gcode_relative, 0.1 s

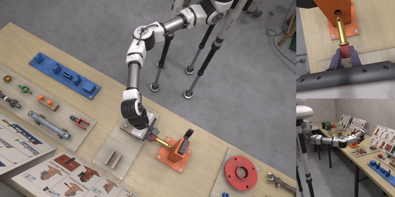R 851 -162 92, 16 47 -87, 95 -32 0, 23. Base. Camera 1072 -212 987, -41 0 -91, -19 98 8

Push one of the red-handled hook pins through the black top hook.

G91 G1 X1.0 Y6.2 Z-0.4 A-0.2 B0.1 C0.0 S0.3
